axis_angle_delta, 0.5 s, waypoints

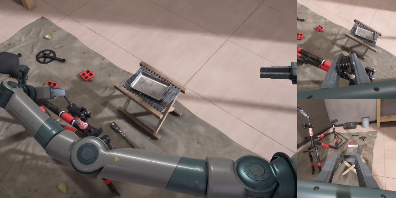R 649 -87 586, 33 91 -26, 85 -41 -33, 45. L 551 810 680, 56 -36 -75, -21 -93 30, 28. Camera -166 537 1596, 58 -7 -81, -11 -99 1

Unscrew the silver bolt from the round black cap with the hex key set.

right position: 0.0 0.0 0.0; rotation: 0.17 -0.13 0.98 0.2
left position: -0.2 -0.2 0.1; rotation: 0.21 0.29 0.93 11.7; gripper: 0.0
